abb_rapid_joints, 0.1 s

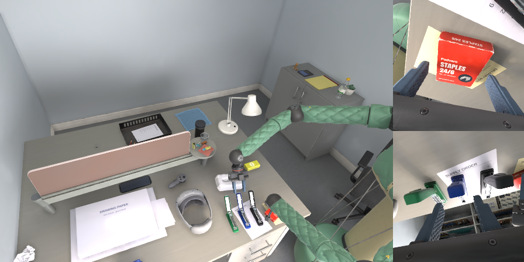R joints 69 27 -87 69 109 -66 -79, 885 -35 124, -20 54 -82, -94 -34 0, 48. L joints 72 32 -106 95 98 -60 -82, 659 28 39, -33 -29 -90, 67 -74 0, 92. Torso joints 794. Base. Camera 1188 807 1345, -1 -74 -68, -100 -5 7
T_ROB_R: MoveAbsJ [68.7,26.7,-86.6,68.6,109.3,-66.1,-78.6], vmax, fine, tool0;
T_ROB_R: g_MoveTo 48.2;
T_ROB_L: MoveAbsJ [71.6,32.1,-105.8,94.7,98.5,-59.8,-81.9], vmax, fine, tool0;
T_ROB_L: g_MoveTo 91.7;
Set_torso [794.4];
Set_base [0.0,0.0,0.0];

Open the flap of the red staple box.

T_ROB_L: MoveAbsJ [70.5,31.5,-105.9,93.9,97.8,-59.2,-82.1], vmax, fine, tool0;
